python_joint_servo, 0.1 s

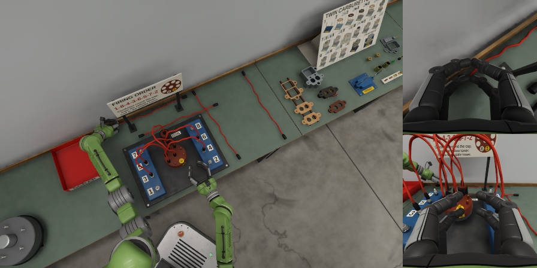R joints -35 -26 64 71 58 -47 58, 484 234 186, 44 88 -17, 90 -45 0, 23, tips 19 -19 147, 18 19 147, -18 19 147, -18 -19 147. L joints 67 30 28 42 56 -80 63, 461 771 51, 66 26 -71, 37 -93 0, 0, tips 18 8 143, 18 -5 142, -18 -6 143, -18 6 143. Torso joints 618. Base. Camera 289 109 1354, 29 15 -95, 54 -84 3
right.servo_j([-0.618, -0.453, 1.125, 1.235, 1.016, -0.815, 1.018])
right.gripper.move(0.023)
right.move_thumb(0.019, -0.019, 0.147)
right.move_index(0.018, 0.019, 0.147)
right.move_middle(-0.018, 0.019, 0.147)
right.move_ring(-0.018, -0.019, 0.147)
left.servo_j([1.171, 0.517, 0.485, 0.730, 0.979, -1.402, 1.108])
left.gripper.move(0.000)
left.move_thumb(0.018, 0.008, 0.143)
left.move_index(0.018, -0.005, 0.142)
left.move_middle(-0.018, -0.006, 0.143)
left.move_ring(-0.018, 0.006, 0.143)
torso.move(0.618)
base.move(0.000, 0.000, 0.000)

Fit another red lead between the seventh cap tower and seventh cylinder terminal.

right.gripper.move(0.022)
right.move_index(0.018, 0.020, 0.146)
right.move_ring(-0.018, -0.020, 0.146)
left.servo_j([1.153, 0.540, 0.462, 0.710, 0.963, -1.368, 1.099])
left.gripper.move(0.013)
left.move_thumb(0.018, 0.014, 0.146)
left.move_index(0.018, -0.014, 0.147)
left.move_middle(-0.018, -0.014, 0.147)
left.move_ring(-0.018, 0.014, 0.147)
